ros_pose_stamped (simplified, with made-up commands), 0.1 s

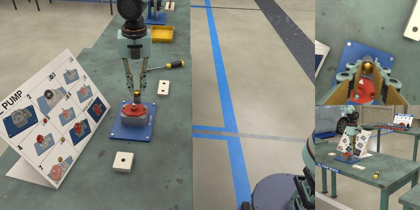R 874 -94 111, 0 0 -100, -98 -20 0, 24. Camera 714 712 691, 7 -77 -63, -99 -10 2
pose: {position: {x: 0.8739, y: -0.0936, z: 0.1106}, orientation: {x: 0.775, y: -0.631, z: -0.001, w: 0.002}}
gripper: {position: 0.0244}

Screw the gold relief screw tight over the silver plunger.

pose: {position: {x: 0.8741, y: -0.0935, z: 0.1107}, orientation: {x: 0.654, y: -0.756, z: -0.001, w: 0.002}}
gripper: {position: 0.0198}
